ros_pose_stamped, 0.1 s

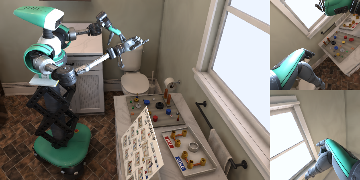R 684 -134 1354, 81 -25 54, 40 90 -18, 72, tips 15 -12 123, 16 105 124, 6 44 74, -10 40 66, -21 39 60. L 490 83 1238, 0 0 -100, -100 0 0, 96, tips 15 12 123, 21 -106 124, 4 -106 125, -13 -107 122, -28 -104 102. Base. Camera 618 -1475 1884, 2 83 -56, 100 1 4
right_pose: {position: {x: 0.6841, y: -0.1344, z: 1.3540}, orientation: {x: 0.020, y: 0.482, z: -0.224, w: 0.847}}
right_gripper: {position: 0.0719}
right_thumb: {thumb_x: 0.0151, thumb_y: -0.0123, thumb_z: 0.1230}
right_index: {index_x: 0.0156, index_y: 0.1055, index_z: 0.1238}
right_middle: {middle_x: 0.0060, middle_y: 0.0437, middle_z: 0.0744}
right_ring: {ring_x: -0.0100, ring_y: 0.0397, ring_z: 0.0662}
right_little: {little_x: -0.0209, little_y: 0.0388, little_z: 0.0599}
left_pose: {position: {x: 0.4899, y: 0.0826, z: 1.2382}, orientation: {x: 0.707, y: -0.707, z: 0.000, w: 0.001}}
left_gripper: {position: 0.0960}
left_thumb: {thumb_x: 0.0151, thumb_y: 0.0120, thumb_z: 0.1231}
left_index: {index_x: 0.0211, index_y: -0.1057, index_z: 0.1242}
left_middle: {middle_x: 0.0040, middle_y: -0.1062, middle_z: 0.1253}
left_ring: {ring_x: -0.0125, ring_y: -0.1069, ring_z: 0.1216}
left_little: {little_x: -0.0281, little_y: -0.1044, little_z: 0.1022}
base: {forward: 0.0000, left: 0.0000, turn_left: 0.000}

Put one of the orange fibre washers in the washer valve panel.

right_pose: {position: {x: 0.7042, y: -0.1524, z: 1.3182}, orientation: {x: 0.209, y: 0.620, z: -0.129, w: 0.746}}
right_gripper: {position: 0.0717}
right_thumb: {thumb_x: 0.0149, thumb_y: -0.0120, thumb_z: 0.1231}
right_index: {index_x: 0.0158, index_y: 0.1056, index_z: 0.1242}
right_middle: {middle_x: 0.0060, middle_y: 0.0436, middle_z: 0.0742}
right_ring: {ring_x: -0.0100, ring_y: 0.0398, ring_z: 0.0659}
right_little: {little_x: -0.0206, little_y: 0.0388, little_z: 0.0600}
left_pose: {position: {x: 0.4895, y: 0.0827, z: 1.2377}, orientation: {x: 0.707, y: -0.707, z: 0.000, w: 0.001}}
